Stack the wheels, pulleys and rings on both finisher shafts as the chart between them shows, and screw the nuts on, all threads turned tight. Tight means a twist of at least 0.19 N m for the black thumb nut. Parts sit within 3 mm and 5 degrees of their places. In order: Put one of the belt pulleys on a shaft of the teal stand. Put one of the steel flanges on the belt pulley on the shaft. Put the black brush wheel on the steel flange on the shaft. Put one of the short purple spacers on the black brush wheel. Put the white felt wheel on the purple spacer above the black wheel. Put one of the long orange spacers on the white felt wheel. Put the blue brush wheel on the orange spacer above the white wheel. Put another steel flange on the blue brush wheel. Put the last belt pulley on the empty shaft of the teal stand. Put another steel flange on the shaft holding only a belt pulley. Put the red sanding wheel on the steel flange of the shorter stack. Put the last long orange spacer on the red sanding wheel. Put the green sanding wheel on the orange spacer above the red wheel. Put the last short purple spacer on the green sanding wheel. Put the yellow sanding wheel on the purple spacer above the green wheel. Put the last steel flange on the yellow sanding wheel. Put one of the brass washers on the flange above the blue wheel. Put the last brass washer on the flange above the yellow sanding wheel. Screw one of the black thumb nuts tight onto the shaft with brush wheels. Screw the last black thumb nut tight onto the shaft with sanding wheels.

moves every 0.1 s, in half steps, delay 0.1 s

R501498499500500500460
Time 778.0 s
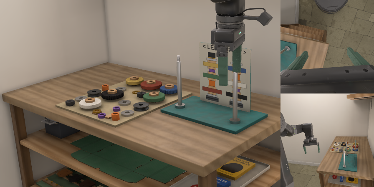C519 R552592538500600500456500410110e618504480

R499498496499496499460
R493498493499488496460
R487498488498478494460
R480498483496470490500
R477496480497466487500
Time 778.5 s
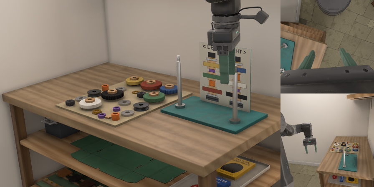C519 R550592536504600499467500406070e616505480

R477494480497464487500
R479496479498464489500
R478496482499462487500
R477496483501462486500
R476496482501464486500
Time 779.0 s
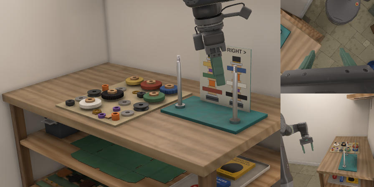C519 R544591531517599500501500400069e609507481

R477494480501464486500
R478494482502462487500
R477494483503462489500
R478496485505464488500
R475496484505464488500
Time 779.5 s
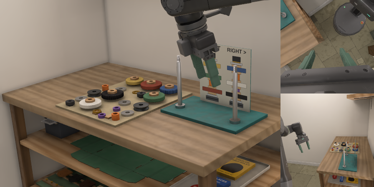C519 R537590527527596510535500406069e601509480

R475494484505464488500
R475494484506464489500
R477494486508462491500
R474494486509462489500
R474494486509464489500
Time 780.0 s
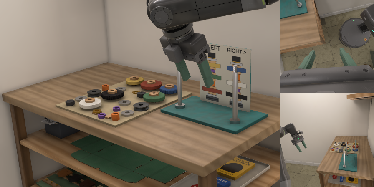C519 R530589523531591526564500423069e595511476

R472494487510464491500
R474494486510462494500
R474494486510462494500
R472494487513464494500
R470494487513464494500
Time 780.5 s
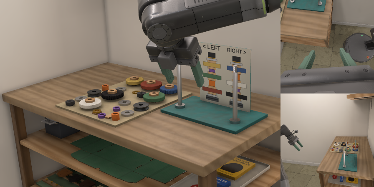C519 R522587519526586545586500450069e592512472

R471494486512462495500
R471494486513462497500
R471492486511464498500
R475494487510470499500
R484496491507478499500
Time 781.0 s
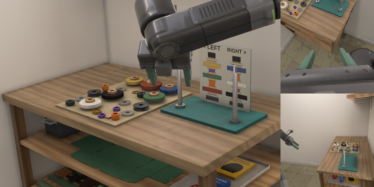C519 R513586515512579561598500481069e593512467

R493496495504486499500
R499498499
hold
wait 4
R506496500
R507496502
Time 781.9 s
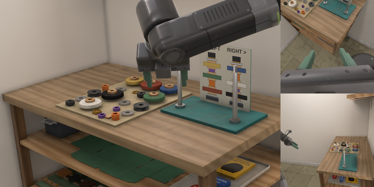C519 R511586514507577564599500489069e593512466

hold
hold
hold
B501501499
B503504496
B506507492
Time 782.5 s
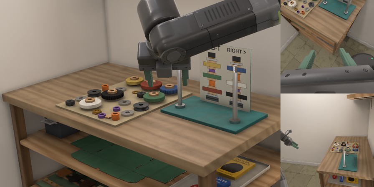C519 R512586514507577564599500489069e594512466

B509511489
B512515485
B515518481
B518521477
B521525473
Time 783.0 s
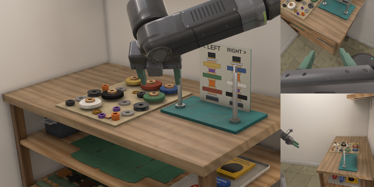C519 R507586518510577563599500485069e587512466

B524528470
B527531467
B529534464
B532537460
B534539457
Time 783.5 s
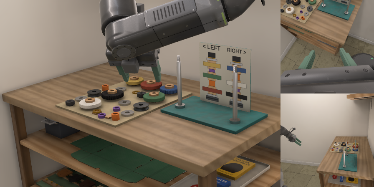C519 R496586527517577562596500473069e569512466

B537541454
B539544452
B541547450
B543548447
B545550445
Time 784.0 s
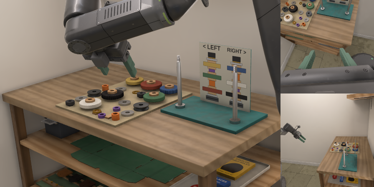C519 R481586542528577558590500457069e543512470

B546551443
B547553442
B548554441
B550555440
B551556439
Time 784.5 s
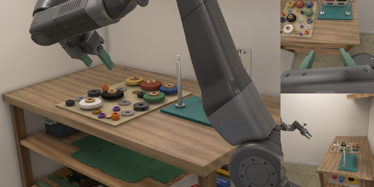C519 R467586565539577551579500439069e512512481

B551556438
B551556437
B551557437
B552557437
B551556438
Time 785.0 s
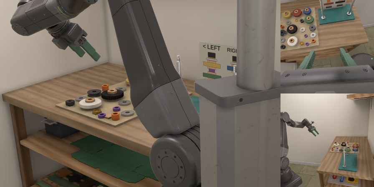C519 R458586592550577540563500422069e482512500

B551556438
B550555439
B549554440
B548553442
B547552443
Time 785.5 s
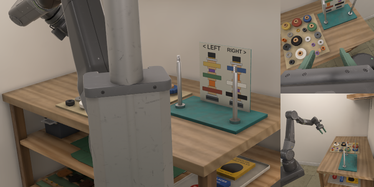C519 R455586620558577528544500410069e457512525

B545551444
B543549446
B541547449
B540544452
B538542454
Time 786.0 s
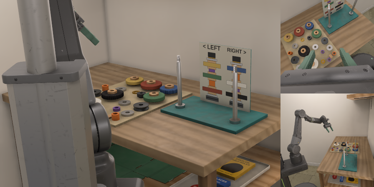C519 R457586646562577515525500403069e441512552

B535540456
B532538459
B530535462
B528532465
B525529469
